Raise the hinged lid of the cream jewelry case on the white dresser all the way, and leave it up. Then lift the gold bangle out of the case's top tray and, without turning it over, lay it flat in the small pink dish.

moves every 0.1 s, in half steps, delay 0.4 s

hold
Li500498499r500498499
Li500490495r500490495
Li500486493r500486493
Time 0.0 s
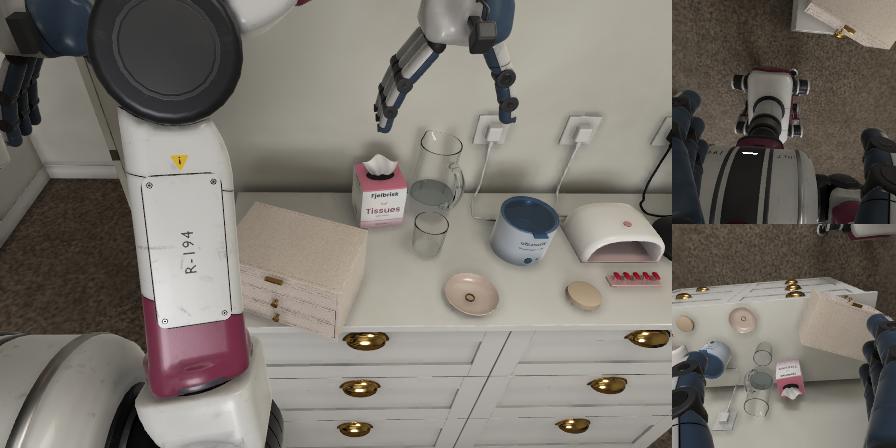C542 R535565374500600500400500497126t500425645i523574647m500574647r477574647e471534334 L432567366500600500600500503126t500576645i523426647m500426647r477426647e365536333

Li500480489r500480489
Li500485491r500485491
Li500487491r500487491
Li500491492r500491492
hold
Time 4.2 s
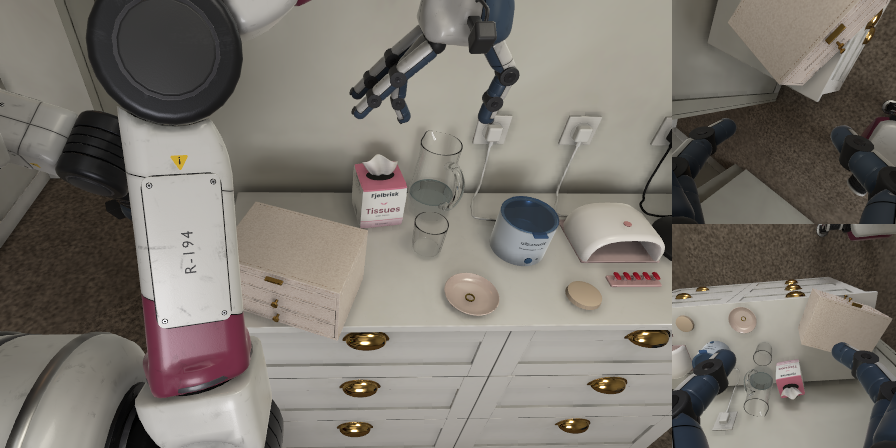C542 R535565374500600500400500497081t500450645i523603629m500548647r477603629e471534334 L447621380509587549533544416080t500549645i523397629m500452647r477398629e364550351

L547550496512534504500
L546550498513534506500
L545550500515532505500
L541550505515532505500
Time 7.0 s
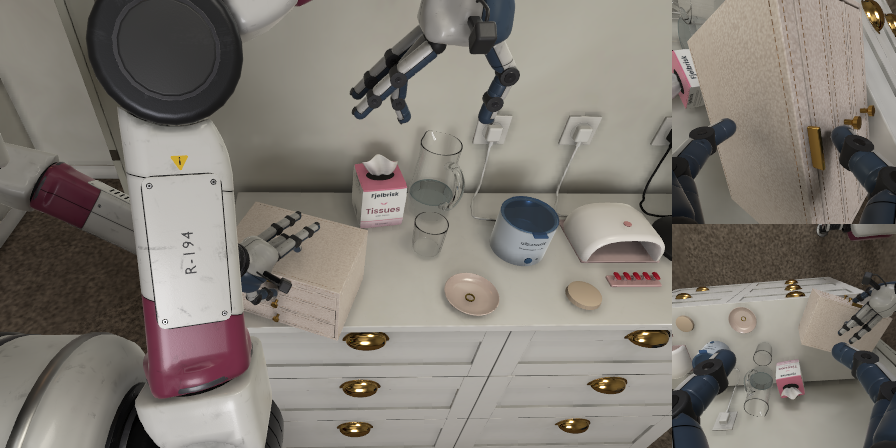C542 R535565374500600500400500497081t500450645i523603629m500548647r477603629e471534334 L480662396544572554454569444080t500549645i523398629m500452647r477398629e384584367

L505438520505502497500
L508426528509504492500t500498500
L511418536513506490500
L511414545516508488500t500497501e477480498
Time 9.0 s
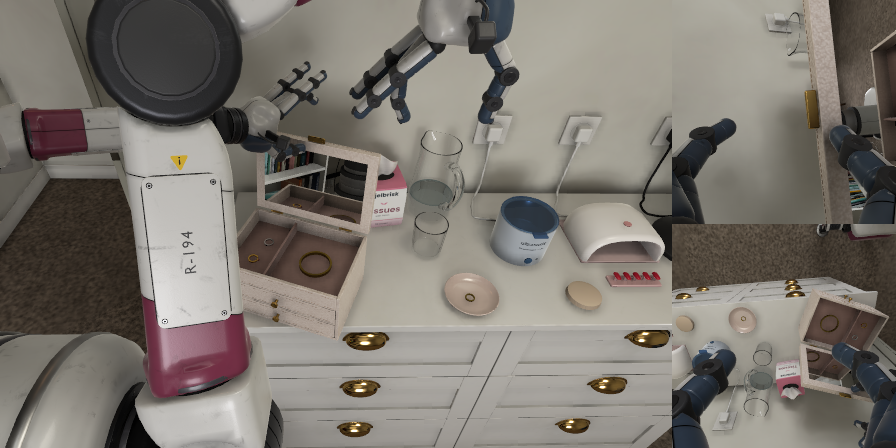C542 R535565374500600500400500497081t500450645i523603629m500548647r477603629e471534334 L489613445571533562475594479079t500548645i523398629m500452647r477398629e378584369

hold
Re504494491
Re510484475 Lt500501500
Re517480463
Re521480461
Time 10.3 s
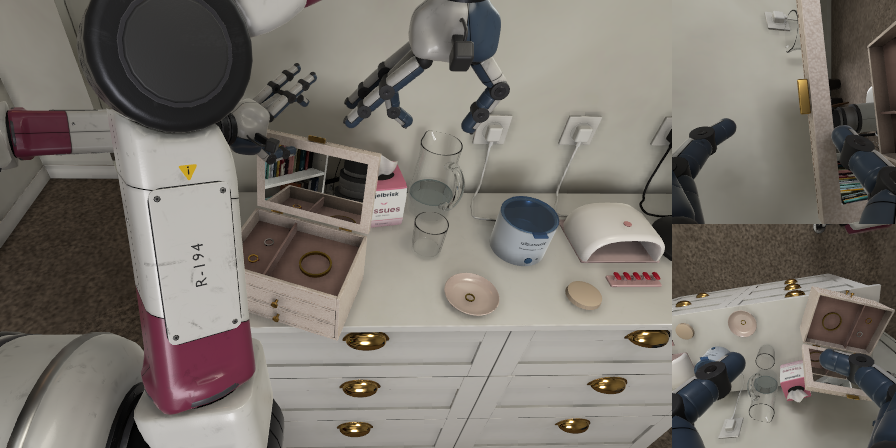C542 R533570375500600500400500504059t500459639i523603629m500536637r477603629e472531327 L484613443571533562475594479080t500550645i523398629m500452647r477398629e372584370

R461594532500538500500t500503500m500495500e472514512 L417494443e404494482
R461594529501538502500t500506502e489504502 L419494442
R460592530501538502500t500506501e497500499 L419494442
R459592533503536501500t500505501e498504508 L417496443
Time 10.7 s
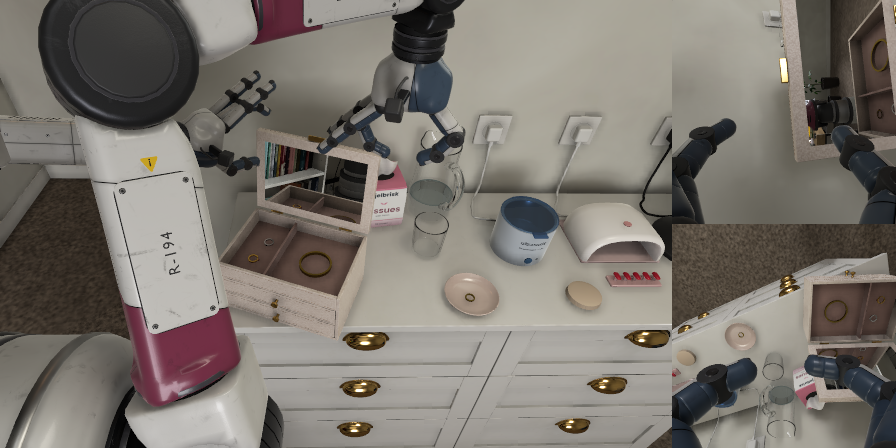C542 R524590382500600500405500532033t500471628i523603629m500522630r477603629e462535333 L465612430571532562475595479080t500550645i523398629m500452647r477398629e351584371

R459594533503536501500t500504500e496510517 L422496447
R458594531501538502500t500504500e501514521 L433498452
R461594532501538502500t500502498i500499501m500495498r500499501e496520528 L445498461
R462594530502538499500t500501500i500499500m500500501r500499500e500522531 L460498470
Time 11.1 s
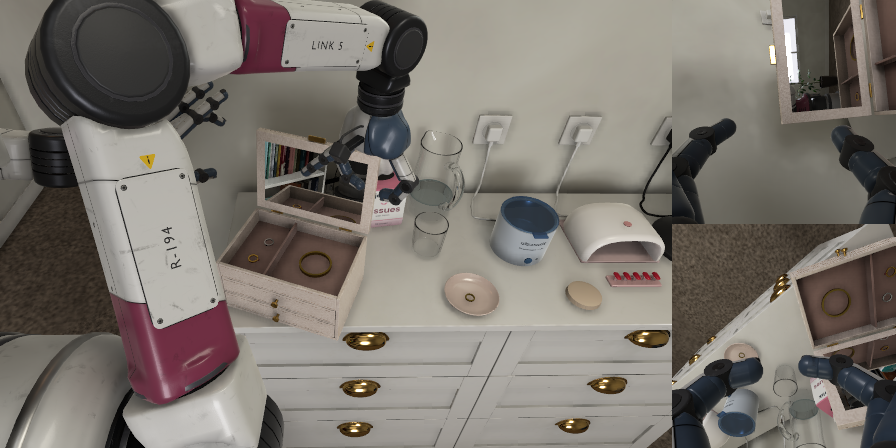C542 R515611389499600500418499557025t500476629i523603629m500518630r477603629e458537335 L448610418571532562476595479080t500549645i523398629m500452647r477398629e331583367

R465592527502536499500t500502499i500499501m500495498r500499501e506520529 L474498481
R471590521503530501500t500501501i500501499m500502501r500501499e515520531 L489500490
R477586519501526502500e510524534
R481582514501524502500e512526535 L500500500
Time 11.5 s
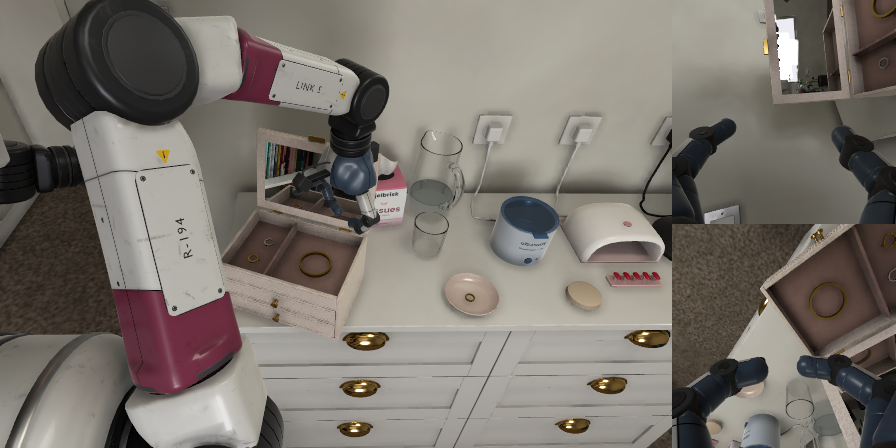C542 R507631396499600501437498578020t500479628i523602629m500516630r477602629e458541341 L434609409571532562475595479080t500549645i523398629m500452647r477398629e316583359

R483574511503520501500e518522529
R487556506503516501500e514518522
R493536504502510499500e505514516
R497516502e503508508
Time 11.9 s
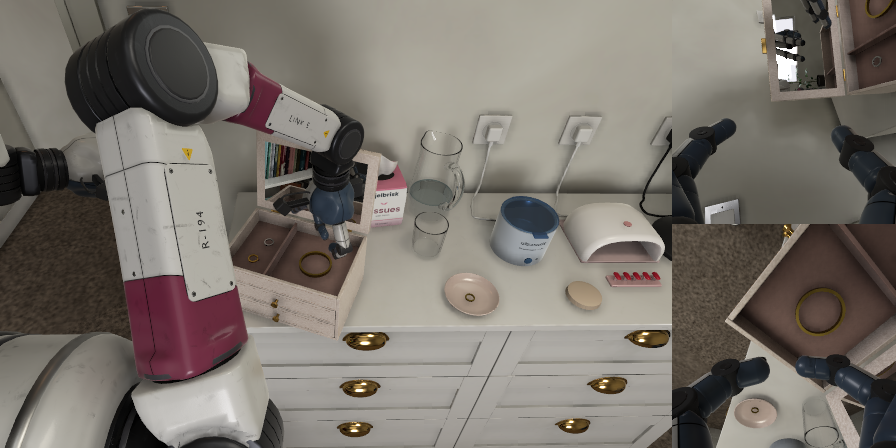C542 R501650400499600501457499590020t500480629i523603629m500517630r477603629e459546348 L432609407571533562475595479080t500549645i523398629m500452647r477398629e312582357

Re501502502
R500500500
hold
R500506500
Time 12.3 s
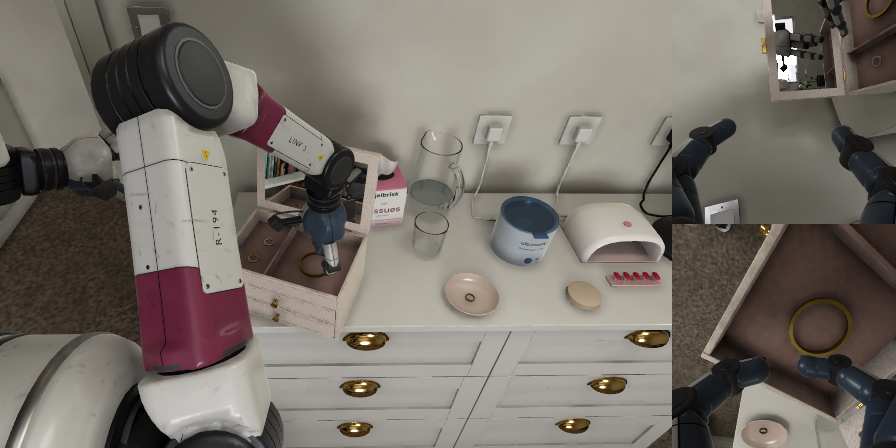C542 R498661402499600502466498594020t500480629i523603629m500518631r477603629e461550353 L432609407571533562475594479080t500549645i523398629m500452647r477398629e312582357

R499518503
R496532505
R494542506
R494542506
R498536504
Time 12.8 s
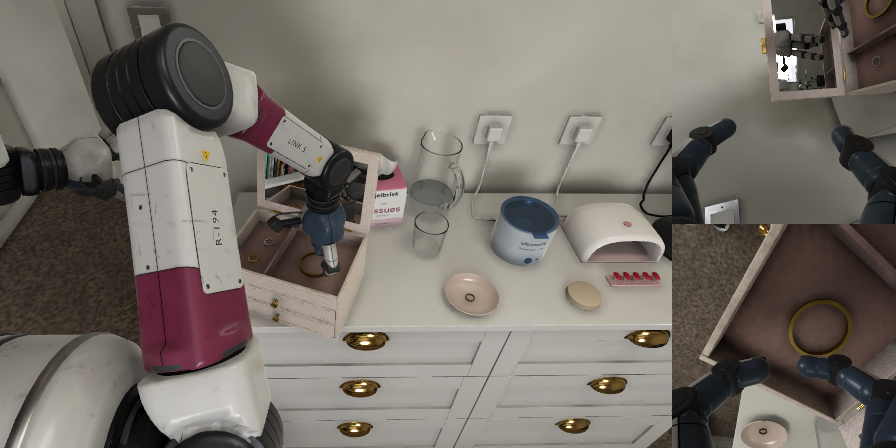C542 R498661402500600503466497594020t500480629i523603629m500518631r477603629e462551353 L432609407571533562475595479080t500549645i523398629m500452647r477398629e312582357

R499530503
R498524501
R498518501
R500510500
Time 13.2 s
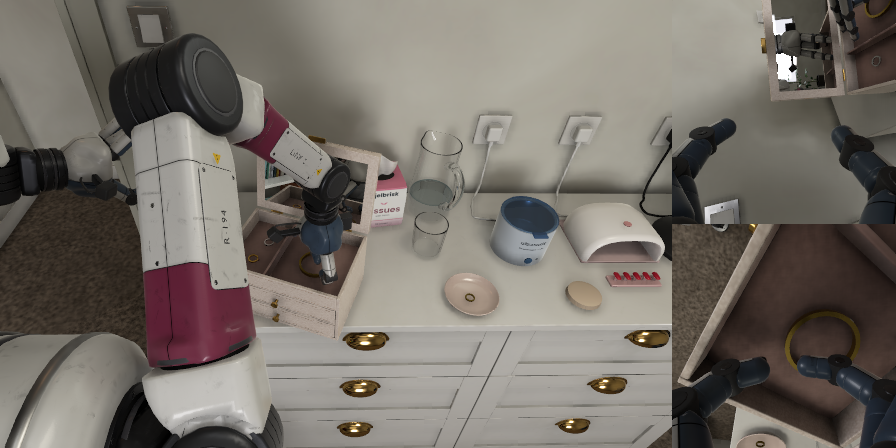C542 R497669403499600502466498594020t500480629i523603629m500518631r477603629e463554357 L432609407571533562475594479080t500549645i523398629m500452647r477398629e312582357

hold
Rt500502500m500498500
Rt500505500m500495500
hold
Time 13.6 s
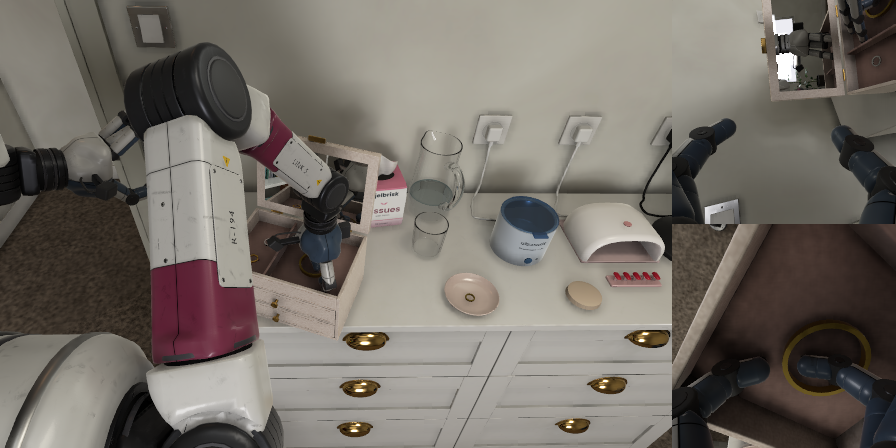C542 R497675403500600502466498594020t500480629i523603629m500518631r477603629e465557360 L432609407571533562475594479080t500549645i523398629m500452647r477398629e312582357

Rm500495500
Rt500503501m500495500
Rm500495500
Rt500503500m500495500
Rt500503500m500495500
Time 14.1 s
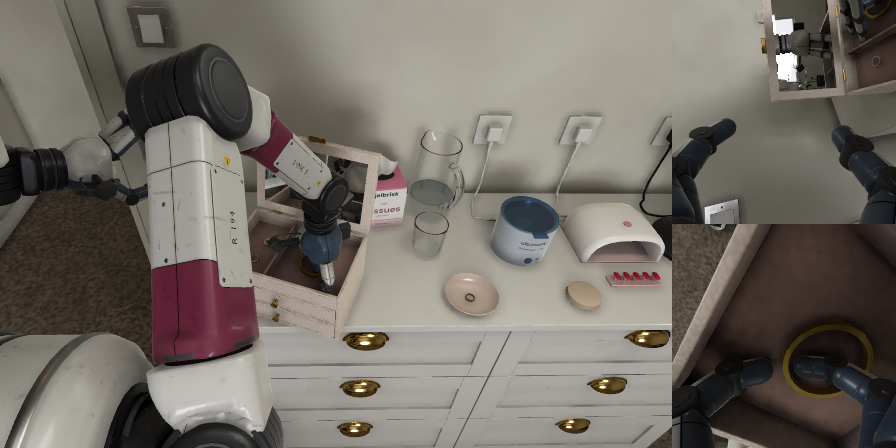C542 R497675403500600502466498594013t500484628i523603629m500514630r477603629e465557360 L432609407571533562475594479080t500549645i523398629m500452647r477398629e312582357

Rt500504500m500495500
Rt500499500m500499499
Rt500503498i500496503m500494496r500496503
Rt500506496i500494505m500489492r500494505
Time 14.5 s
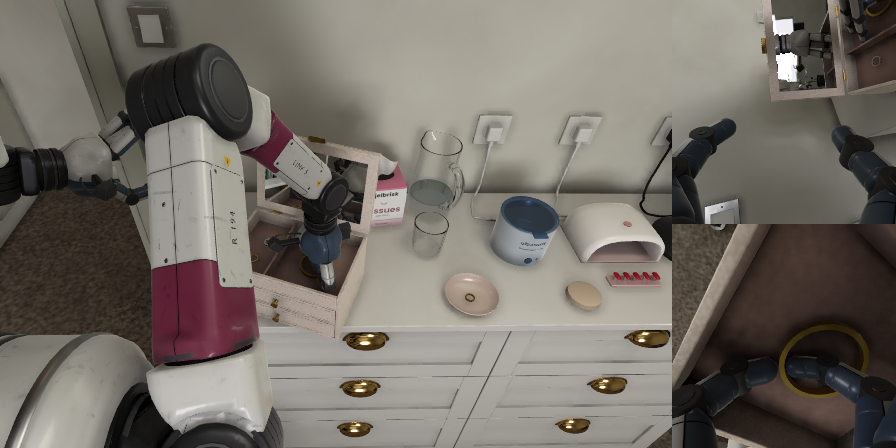C542 R497675403500600502466498594005t500486628i523603629m500509630r477603629e465557360 L432609407571533562475595479080t500549645i523398629m500452647r477398629e312582357

Rt500508495i500494505m500487491r500494505
Rt500508496i500494505m500487492r500494505
Ri500494505r500494505
Rt500508496i500494505r500494505
R500502500498500501500i500493505r500493505
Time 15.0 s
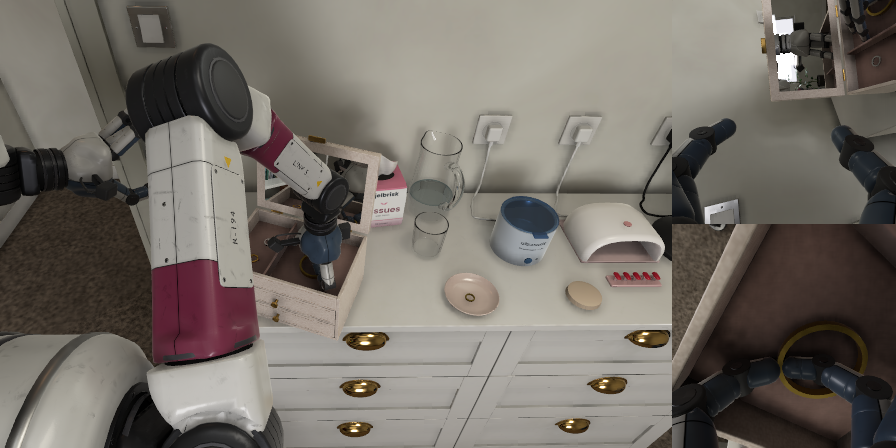C542 R497675403500600502466497594001t500488628i523601630m500506630r477601630e465557360 L432609407571533562475594479080t500549645i523398629m500452647r477398629e312582357

hold
hold
R501490497i500493504r500493504e488498496
R500474496e481490488
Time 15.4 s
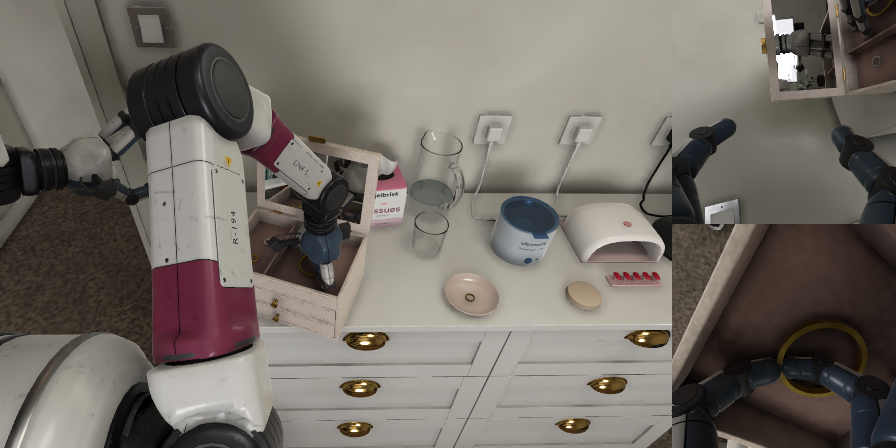C542 R497675403499600503466497594000t500489628i523596634m500506630r477596635e465557360 L432609407571533562475595479080t500549645i523398629m500452647r477398629e312582357

R499456494i500493504r500493504e477480479
R500442493i500493504r500493504
R510432486i500493504r500493504
R528428480i500493503r500493504
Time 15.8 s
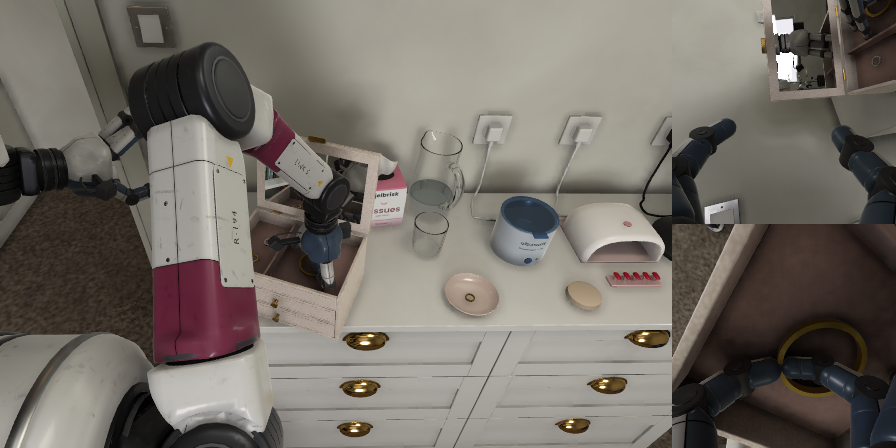C542 R497675404499600503466496594000t500489628i523594636m500506630r477594636e465557359 L432609407571533562475594479080t500549645i523398629m500452647r477398629e312582357

R559452473500502500500i500494503r500494503
R588480471e552486496
R602498474
R604504478498502501500
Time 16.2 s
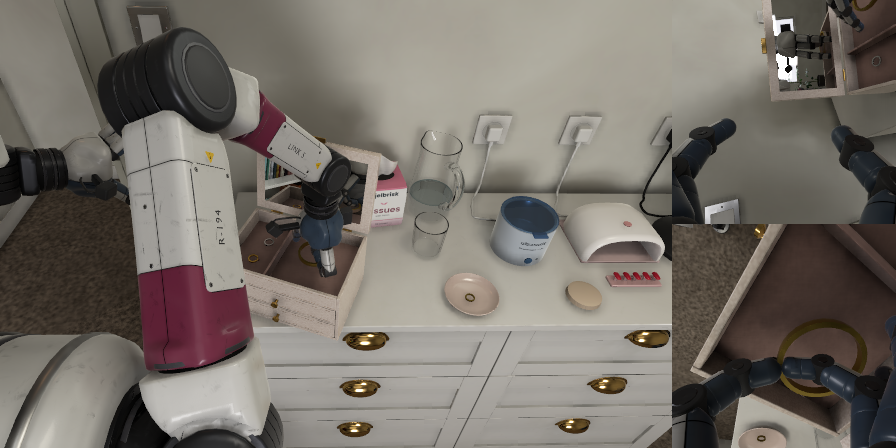C542 R498662402499600503466497594000t500489628i523584642m500506630r477584642e462551354 L432609407571533562475595479080t500549645i523398629m500452647r477398629e312582357

R604506485500504500500
R605510494e570520518
R604516508501506497500
R602520519501508497500
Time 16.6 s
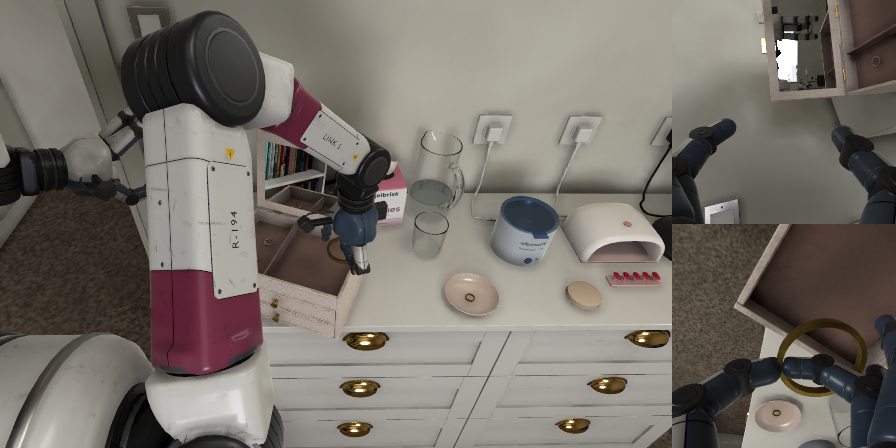C542 R514656396499600503467497594000t500489628i523578645m500506630r477578645e472546351 L432609407571533562475594479080t500549645i523398629m500452647r477398629e312582357

R600522527502510499500
R597524531502510499500
R595528535502510499500
R593534539502510499500e564574526
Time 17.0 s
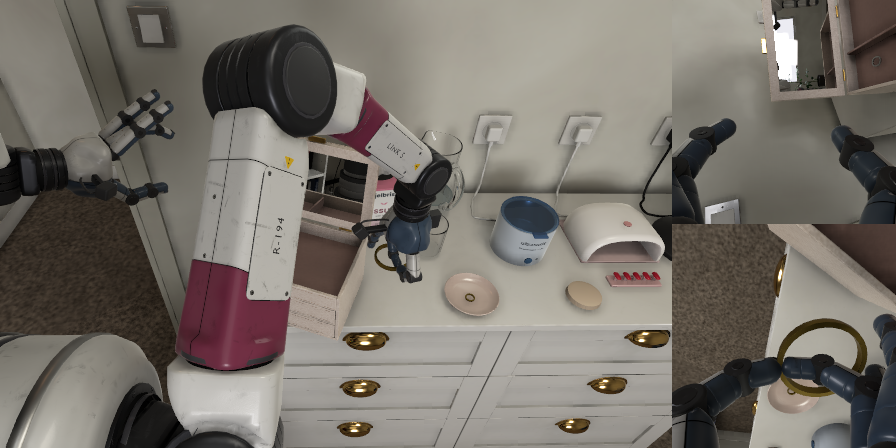C542 R536658394498600503470497595000t500489628i523578645m500506630r477578645e489550354 L432609407571533562475595479080t500549645i523398629m500452647r477398629e312582357

R589544537502510499500
R579556533502508499500
R566568527502508499500
R551576522503506498500
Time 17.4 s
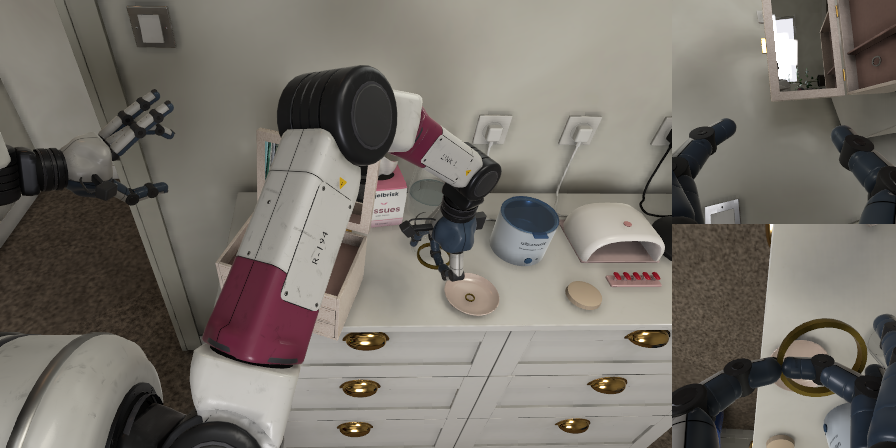C542 R557663401498600503477497597000t500489628i523578645m500506630r477578645e505562359 L432609407571533562475594479080t500549645i523398629m500452647r477398629e312582357

R537578517503506498500
R522574512
R512558509503502501500
R506540506503502501500
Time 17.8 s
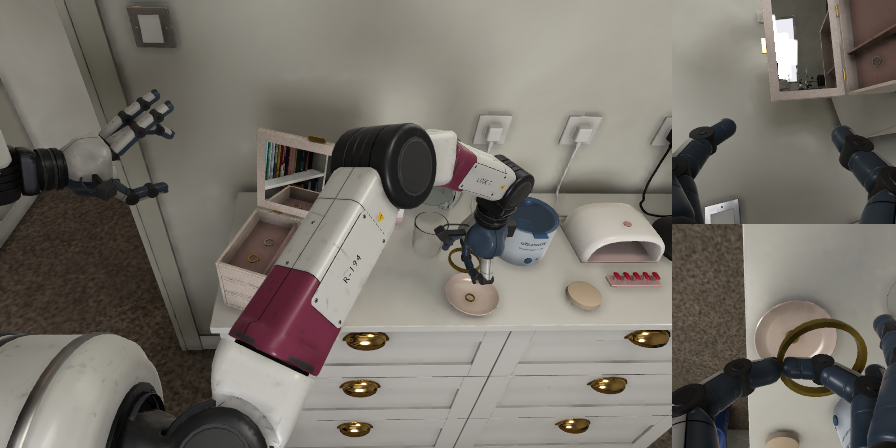C542 R575675407499600503483497598000t500489628i523578645m500506630r477578645e518581364 L432609407571533562475594479080t500549645i523398629m500452647r477398629e312582357

R502522503
hold
hold
hold
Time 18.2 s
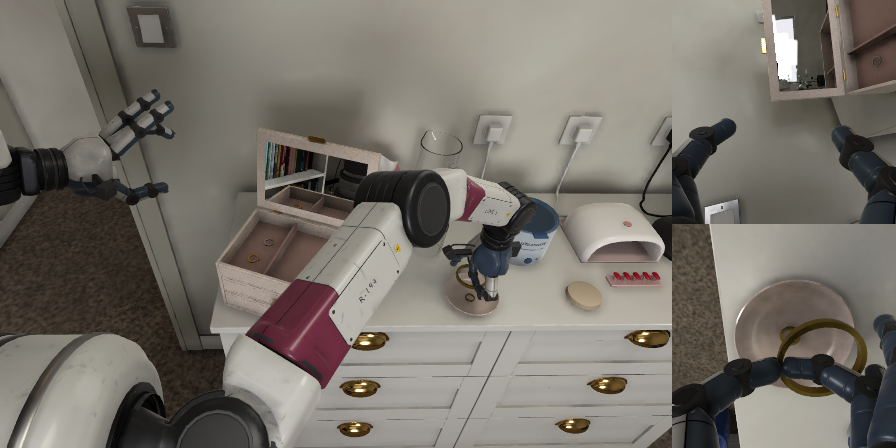C542 R581690410499600503486497599000t500489628i523578645m500506630r477578645e525596364 L432609407571533562475594479080t500549645i523398629m500452647r477398629e312582357

R498510501t500506497m500490494
R497520499t500504498m500492496
R498522497t500503499m500494497
R501516494t500502499m500495498
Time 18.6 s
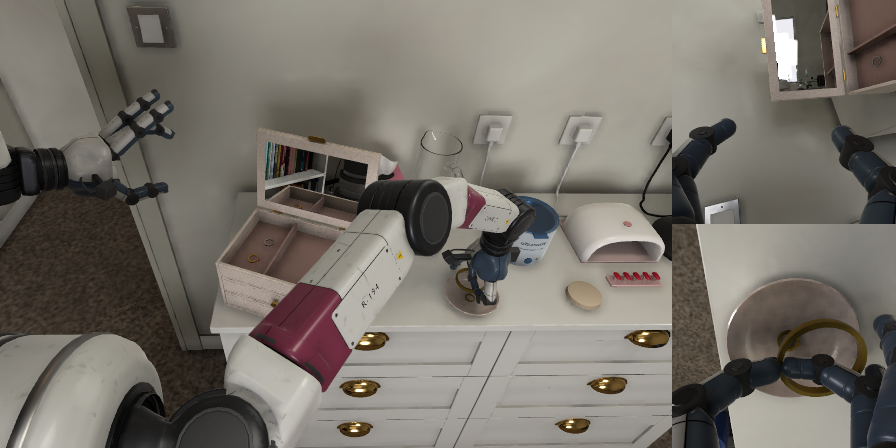C542 R581692410499600504486496599000t500489628i523578645m500506630r477578645e526599364 L432609407571533562475594479080t500549645i523398629m500452647r477398629e312582357

R502512492i500502499m500496498r500502499
R501510490t500501499i500505498m500497498r500504498
R501508490i500507497r500507497
R502504492i500508496m500497498r500507496
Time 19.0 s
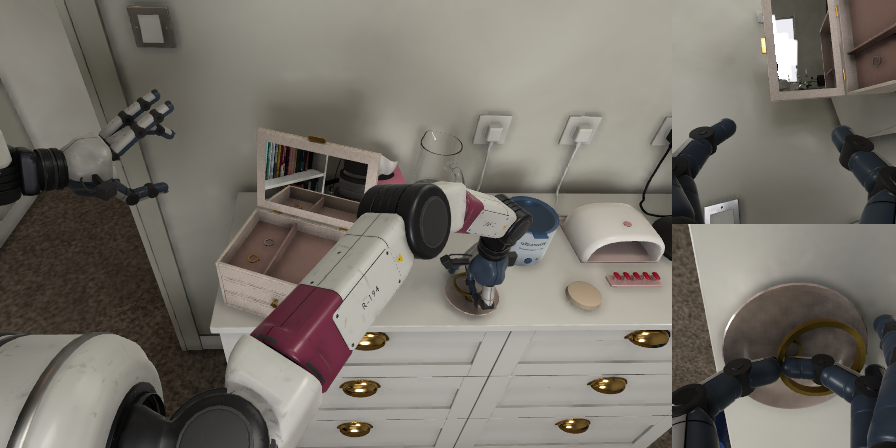C542 R581696410499600504486496599000t500489628i523578645m500506630r477578645e526600364 L432609407571533562475594479080t500549645i523398629m500452647r477398629e312582357

R501502494t500501500i500507496r500507496
Ri500506496m500498499r500506496
Ri500505497r500505497
Ri500504497r500504498
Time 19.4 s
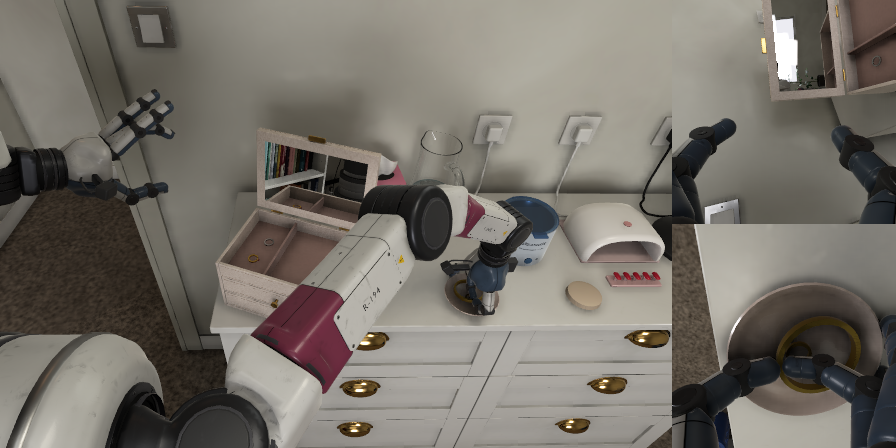C542 R581698408499600504486496599001t500488628i523583643m500507631r477584642e526601364 L432609407571533562475594479080t500549645i523398629m500452647r477398629e312582357

Rr500502499
R498500501t500501500i500499500m500499500r500499501
R499498503t500499500i500498502m500501500r500497501
R499496506t500497500m500502500
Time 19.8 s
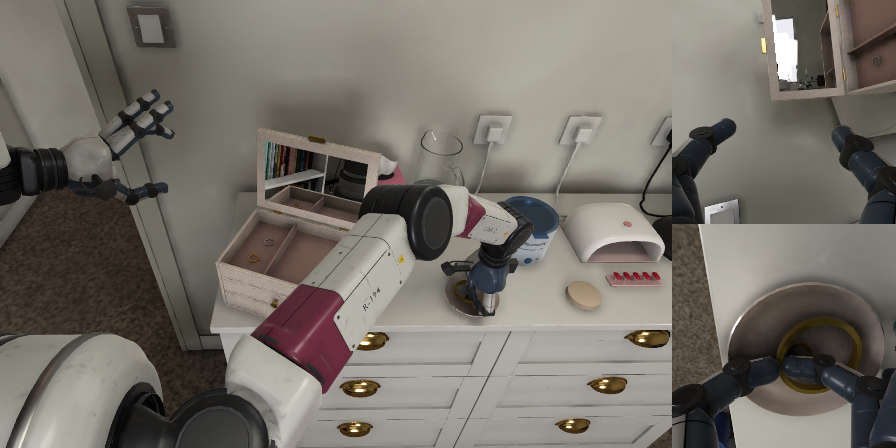C542 R581698407499600504486496599002t500488628i523590639m500507631r477590638e526600364 L432609407571533562475594479080t500549645i523398629m500452647r477398629e312582357

R500492507t500496500m500503500
R499486506t500495500m500504500
R499478503t500497500i500504497m500505500r500505497
R500460500t500490501i500508494m500512499r500509494e489474502
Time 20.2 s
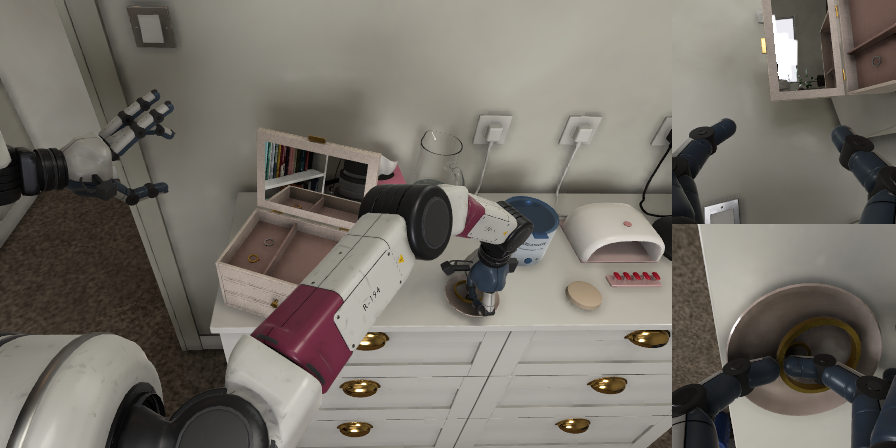C542 R581698408499600504486496599002t500488629i523590638m500508631r477591638e526600364 L432609407571533562475594479080t500549645i523398629m500452647r477398629e312582357

R501442497t500483501i500509493m500519500r500510493
R501422490t500481507i500509493m500525509r500508494
R502412477t500479514i500506495m500520513r500505496
R506410468m500514512r500504497
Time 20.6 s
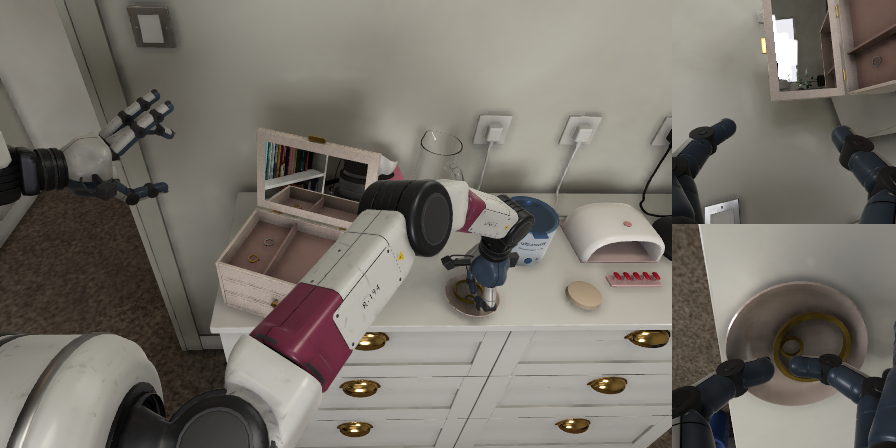C542 R581694409499600504486496599012t500483629i523591638m500512631r477591637e526599364 L432609407571533562475594479080t500549645i523398629m500452647r477398629e312582357

R506420461i500502498m500507506
R506440461
R504460469
R501480483
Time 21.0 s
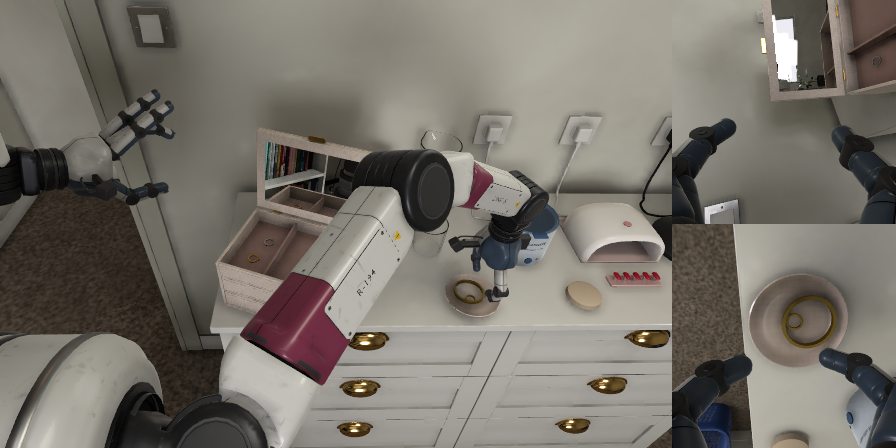C542 R581677405499600505486495599058t500462638i523601631m500538641r477600631e523586362 L432609407571533562475594479080t500549645i523398629m500452647r477398629e312582357

hold
Rt500500499
hold
R501504502
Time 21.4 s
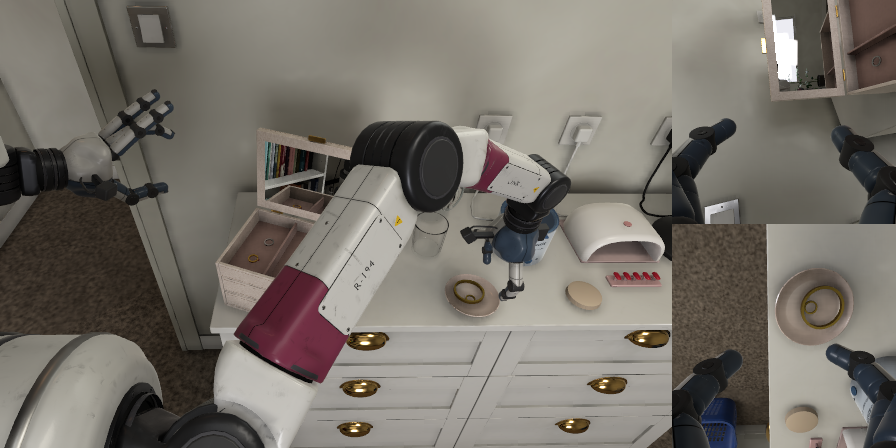C542 R583665398499600505486495599070t500456644i523602629m500543645r477603629e522573357 L432609407571533562475595479080t500549645i523398629m500452647r477398629e312582357

R499516503e499514510
R497534507
R495554510
R494570513
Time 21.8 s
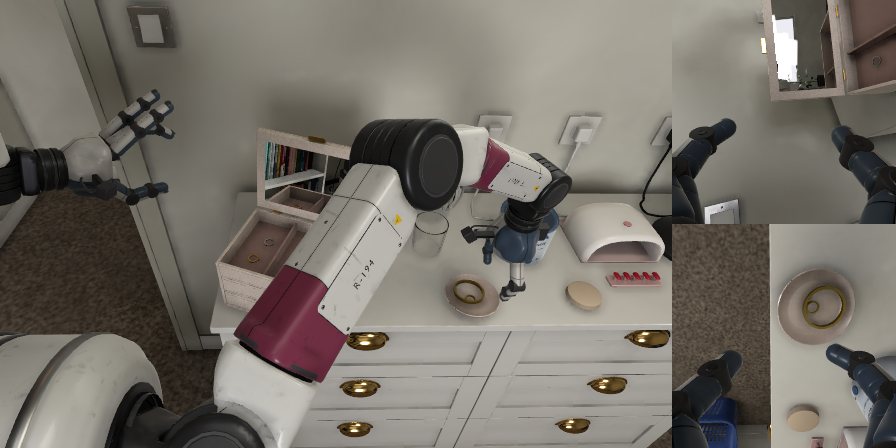C542 R582665398499600504486496599069t500456643i523603629m500543645r477603629e522573357 L432609407571533562475594479080t500549645i523398629m500452647r477398629e312582357

R496582512
R497588507
R500578500
R501560502
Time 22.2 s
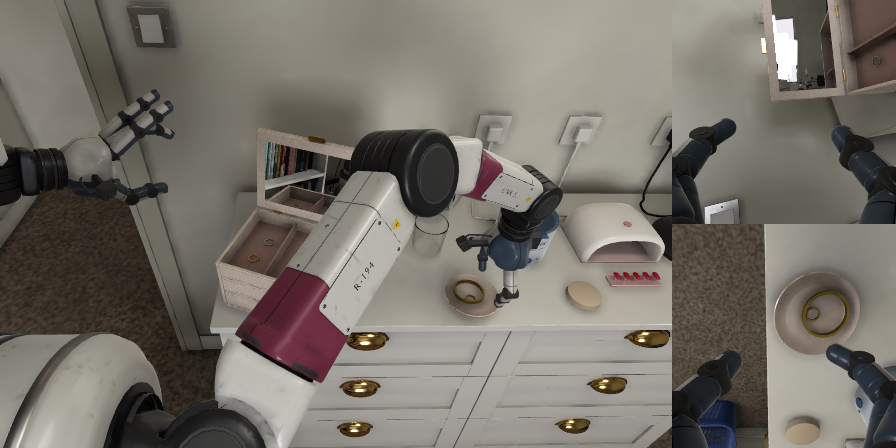C542 R582674400499600504486496599070t500456643i523603629m500543645r477603629e522577359 L432609407571533562475594479080t500549645i523398629m500452647r477398629e312582357

R500542500
R501526497
R500512493
R498506489
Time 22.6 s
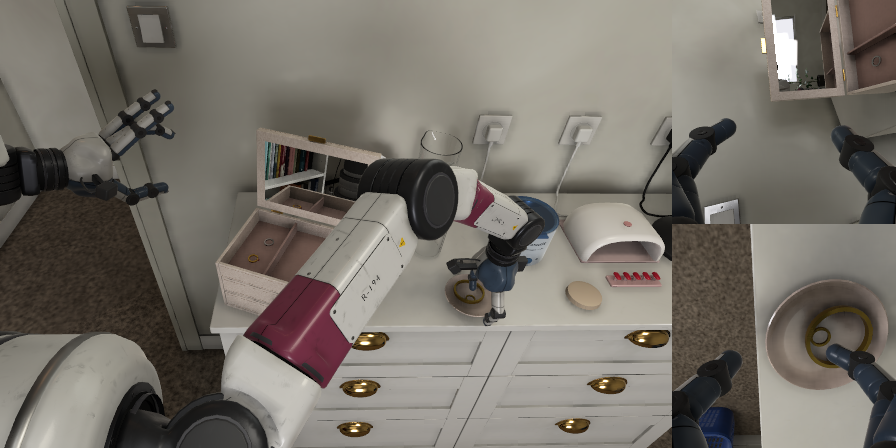C542 R581691401499600504486496599070t500456643i523603629m500543645r477603629e525589362 L432609407571533562475594479080t500549645i523398629m500452647r477398629e312582357

R500502488e495496503
R500500488e497494502
R501500490
R500498493t500500501
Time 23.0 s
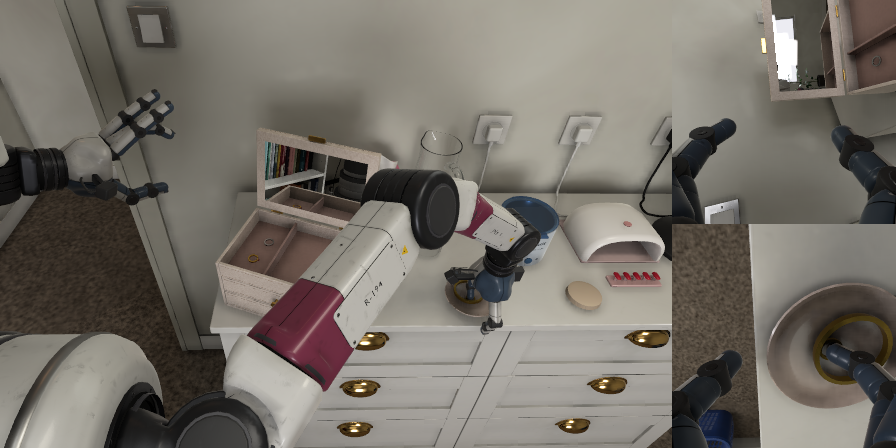C542 R581696400499600504486496599070t500456643i523603629m500543645r477603629e527593362 L432609407571533562475594479080t500549645i523398629m500452647r477398629e312582357

R501496494
R500492500
R500480504
R500464507
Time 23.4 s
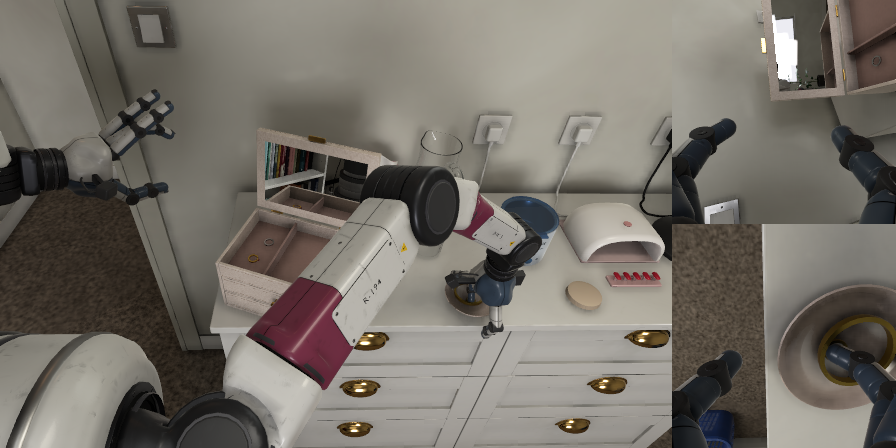C542 R581696398499600504486496599070t500456643i523603629m500543645r477603629e526592362 L432609407571533562475594479080t500549645i523398629m500452647r477398629e312582357

R498438504
R499418498
R501408494
R500410493e479446489
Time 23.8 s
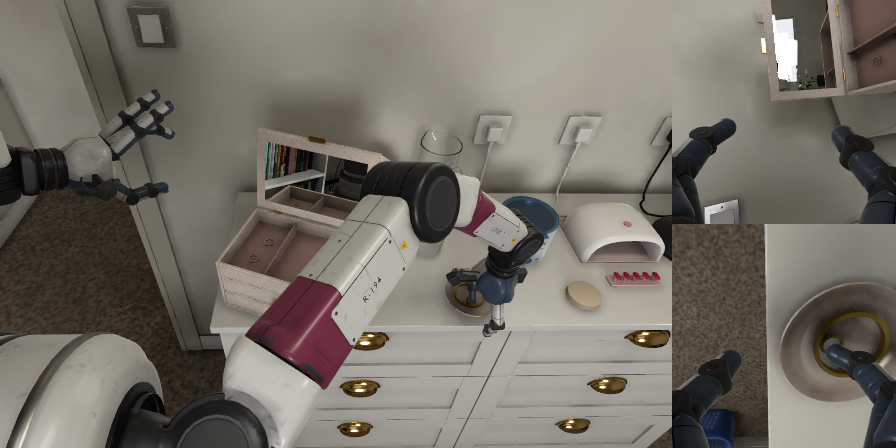C542 R581693398499600504486495599070t500456644i523603629m500543645r477603629e526590362 L432609407571533562475594479080t500549645i523398629m500452647r477398629e312582357

R501424490
R499442491
R500470493
hold
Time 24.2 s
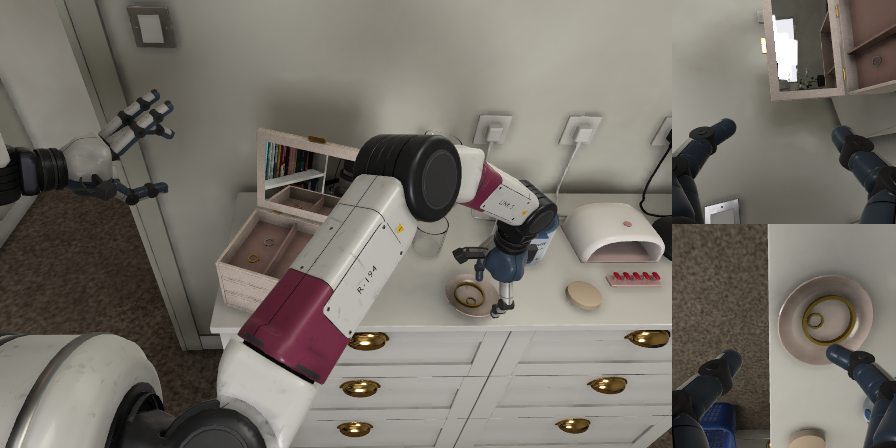C542 R581675397499600505486495599070t500456644i523603629m500543645r477603629e523579359 L432609407571533562475595479080t500549645i523398629m500452647r477398629e312582357

hold
R501500502
hold
hold
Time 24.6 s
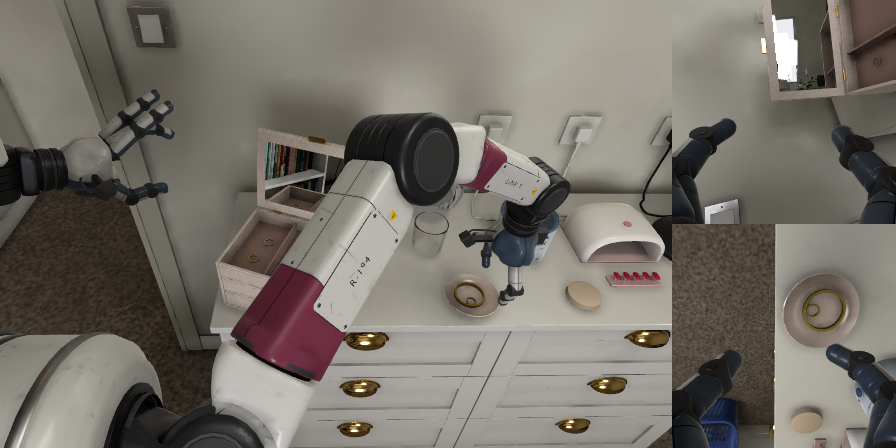C542 R581665396499600504486495599070t500456644i523603629m500543645r477603629e521571357 L432609407571533562475594479080t500549645i523398629m500452647r477398629e312582357

hold
hold
hold
hold
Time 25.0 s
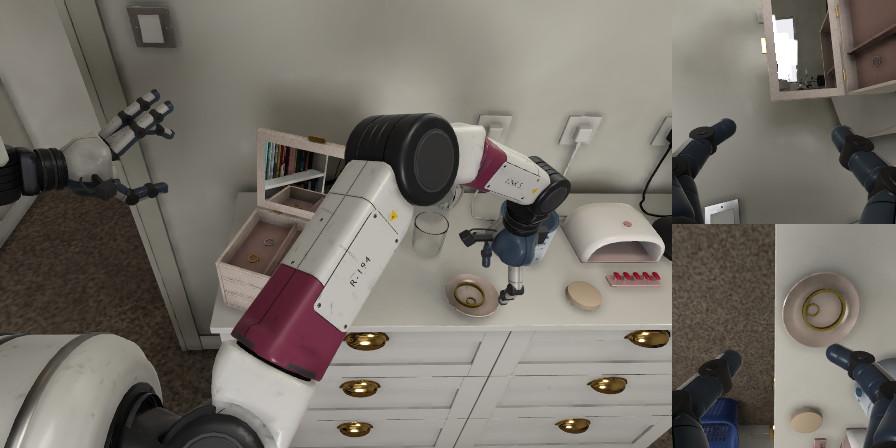C542 R581665396499600504486496599070t500456644i523603629m500543645r477603629e521571357 L432609407571533562475594479080t500549645i523398629m500452647r477398629e312582357

hold
hold
hold
hold
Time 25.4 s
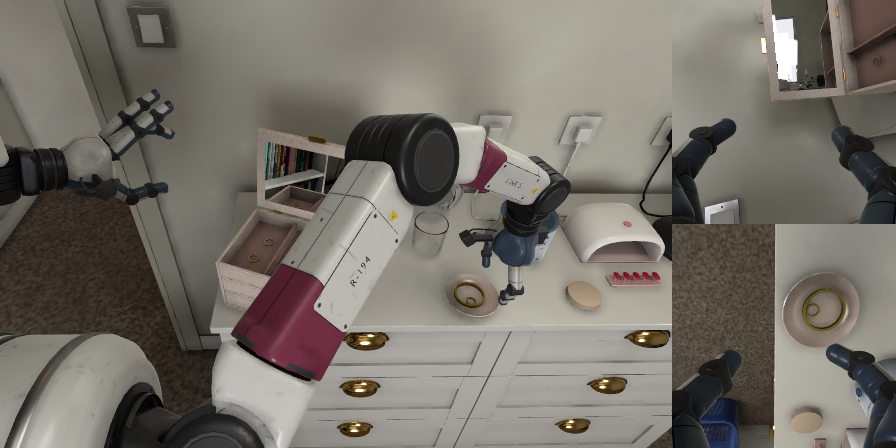C542 R581665396499600504486496599070t500456644i523603629m500543645r477603629e521571357 L432609407571533562475594479080t500549645i523398629m500452647r477398629e312582357

done
